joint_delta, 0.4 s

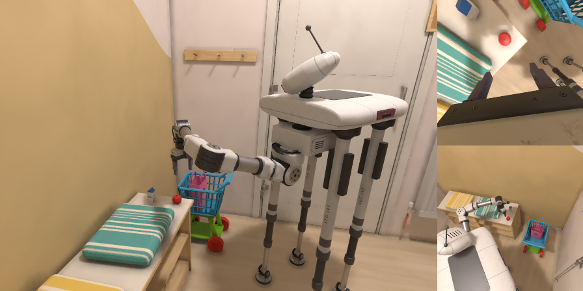R joints 3 107 85 102 72 91 -27, 517 -407 710, 0 0 -100, -98 -20 0, 80. Torso joints 324. Camera 1020 661 1259, -52 -78 -33, -84 55 2

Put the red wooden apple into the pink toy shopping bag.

R549474572446539449342500
